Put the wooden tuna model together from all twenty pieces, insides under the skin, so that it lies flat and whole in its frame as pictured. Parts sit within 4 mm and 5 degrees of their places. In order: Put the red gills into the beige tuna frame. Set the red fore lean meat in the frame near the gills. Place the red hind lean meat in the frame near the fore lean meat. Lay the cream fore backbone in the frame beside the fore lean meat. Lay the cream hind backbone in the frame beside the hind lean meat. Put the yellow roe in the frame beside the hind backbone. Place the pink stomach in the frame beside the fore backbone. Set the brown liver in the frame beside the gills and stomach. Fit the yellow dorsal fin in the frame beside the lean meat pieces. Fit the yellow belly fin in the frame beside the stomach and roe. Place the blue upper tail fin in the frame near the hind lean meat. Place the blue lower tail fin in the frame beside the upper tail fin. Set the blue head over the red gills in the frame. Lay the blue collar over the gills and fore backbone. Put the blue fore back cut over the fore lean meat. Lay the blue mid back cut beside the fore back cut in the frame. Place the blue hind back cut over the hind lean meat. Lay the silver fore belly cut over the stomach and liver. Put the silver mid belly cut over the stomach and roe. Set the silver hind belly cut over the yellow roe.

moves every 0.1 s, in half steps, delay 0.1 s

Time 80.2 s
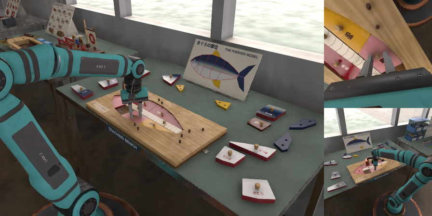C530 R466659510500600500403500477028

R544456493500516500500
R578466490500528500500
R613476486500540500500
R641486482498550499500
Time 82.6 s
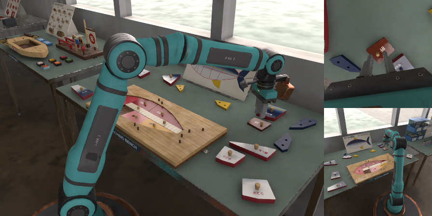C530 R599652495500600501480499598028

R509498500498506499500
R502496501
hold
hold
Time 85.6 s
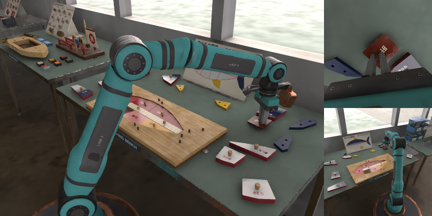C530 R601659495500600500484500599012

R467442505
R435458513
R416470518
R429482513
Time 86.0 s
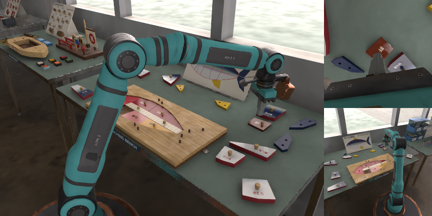C530 R596651496500600500484500599000

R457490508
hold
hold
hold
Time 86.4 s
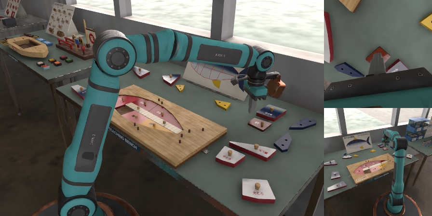C530 R589650498500600500484500599000

R498486499500500500528
R500472500
R503450499
R508430501501500498500
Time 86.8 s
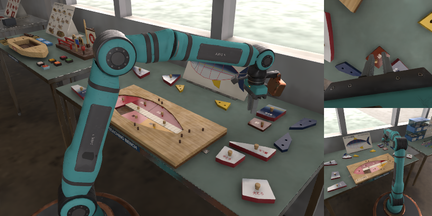C530 R589648498500600500484500599028

R516414503
R523408503
R528412506
R528422506
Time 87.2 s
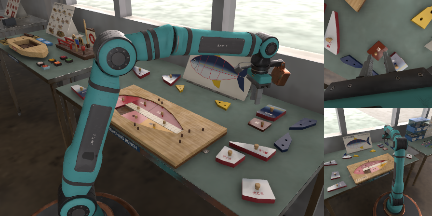C530 R592636498500600500484500599028

R524440504
R516458503
R510476502
hold
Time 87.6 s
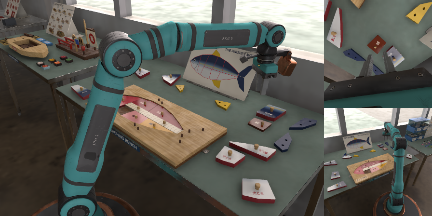C530 R596627499500600500484500599028

hold
hold
hold
R508568491
R519632482
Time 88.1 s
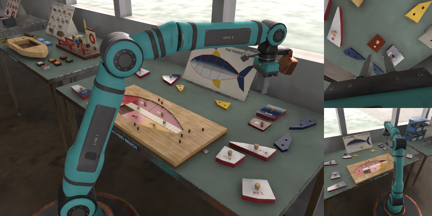C530 R596626499500600500484500599028

R528664475
R528640475
R520586480500500500500
hold
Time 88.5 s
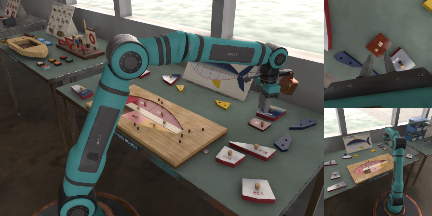C530 R601651496500600500484500599028

hold
hold
hold
hold
R498514499
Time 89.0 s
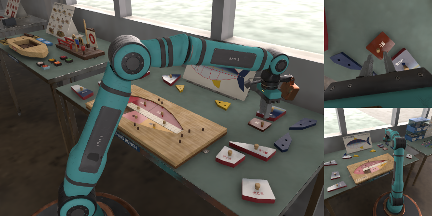C530 R602652495500600500484500599028

R498532499
R498550499
R497554501
R497546501
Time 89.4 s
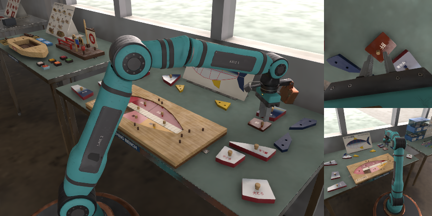C530 R602658495500600500484500599028

R497532501
R498516499
hold
hold
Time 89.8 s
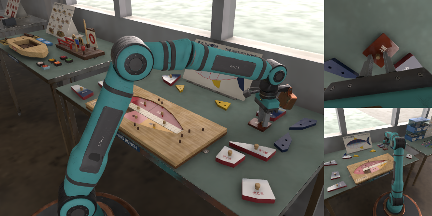C530 R602663495500600500484500599028

R498498499500500500472
hold
hold
hold
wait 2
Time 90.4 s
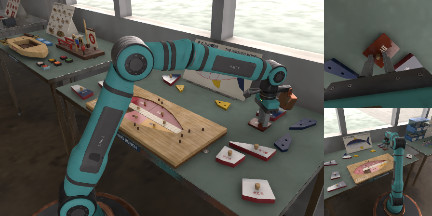C530 R602664495500600500484500599014

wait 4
R496486500
R496472500
R496452498
R496438500
